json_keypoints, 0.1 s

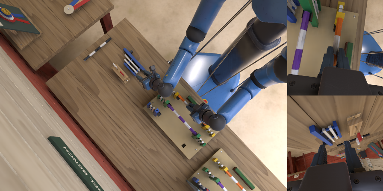R 496 -116 89, 24 -69 -69, 97 17 16, 40. L 349 161 130, 15 -56 -82, -96 -26 0, 12. Base. Camera 658 224 1506, -8 -16 -98, -90 44 0
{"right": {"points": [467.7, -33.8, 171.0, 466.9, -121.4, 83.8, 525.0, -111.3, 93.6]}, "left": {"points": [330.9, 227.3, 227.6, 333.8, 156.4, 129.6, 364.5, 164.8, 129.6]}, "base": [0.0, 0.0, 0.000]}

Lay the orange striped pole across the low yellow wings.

{"right": {"points": [467.8, -33.7, 171.0, 467.0, -121.4, 83.7, 525.1, -111.3, 93.5]}, "left": {"points": [330.8, 227.2, 209.4, 339.6, 158.0, 111.3, 359.0, 163.3, 111.3]}}
